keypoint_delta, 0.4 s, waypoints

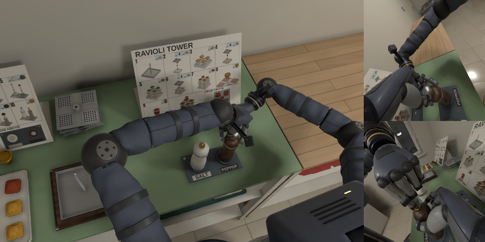R 234 873 468, -11 45 -89, -99 0 12, 31, tips 15 15 124, 15 76 125, 6 45 62, -10 43 56, -22 42 51. L 234 823 463, 0 100 -1, -79 -1 -62, 10, tips 15 -29 124, 15 -64 125, 7 -45 63, -10 -43 56, -22 -41 51. Base. Camera 1015, 6 85 52, 100 -7 0

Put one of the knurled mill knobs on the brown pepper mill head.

R500500500486500501516500498t501518497i502482496m500499501r500500500l501500500 L500504500509500506493500494t501488497i502512497r500500500l500500500
